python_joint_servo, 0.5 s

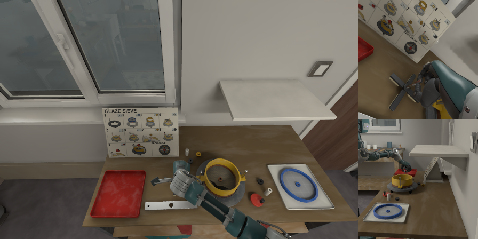R joints 14 21 -52 99 -11 -68 59, 476 -15 87, 7 -1 -100, 100 -1 7, 0, tips 18 35 106, 19 55 108, 6 45 63, -10 43 56, -22 41 51. Torso joints 857. Base. Camera 133 -6 821, 71 -3 -71, -4 -100 0
arm.servo_j([0.245, 0.359, -0.907, 1.722, -0.190, -1.179, 1.022])
arm.gripper.move(0.000)
arm.move_thumb(0.018, 0.035, 0.106)
arm.move_index(0.019, 0.055, 0.108)
arm.move_middle(0.006, 0.045, 0.063)
arm.move_ring(-0.010, 0.043, 0.056)
arm.move_little(-0.022, 0.041, 0.051)
torso.move(0.857)
base.move(0.000, 0.000, 0.000)

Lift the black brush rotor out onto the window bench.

arm.servo_j([0.252, 0.367, -0.897, 1.773, -0.170, -1.229, 1.001])
arm.gripper.move(0.015)
arm.move_thumb(0.017, 0.024, 0.106)
arm.move_index(0.018, 0.068, 0.108)
arm.move_middle(0.006, 0.043, 0.068)
arm.move_ring(-0.010, 0.042, 0.059)
arm.move_little(-0.022, 0.041, 0.053)
